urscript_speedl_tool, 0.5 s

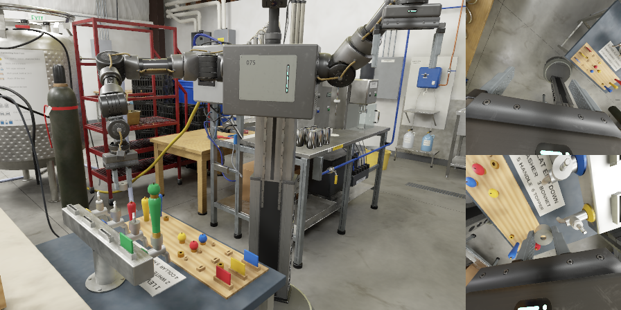R -389 412 1088, 1 100 0, -83 1 -56, 33. L 392 -16 773, 0 100 0, -95 0 31, 110. Base. Camera 655, 0 26 97, 100 -1 0

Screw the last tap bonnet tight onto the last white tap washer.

speedl(in_tool([-0.047, 0.137, -0.015, 0.00, 0.00, -1.18]), a=5) # right
rq_move(255) # right
speedl(in_tool([0.000, 0.000, 0.000, 0.00, 0.00, 0.00]), a=5) # left
rq_move(0) # left
set_base([0.000, 0.000, 0.000])
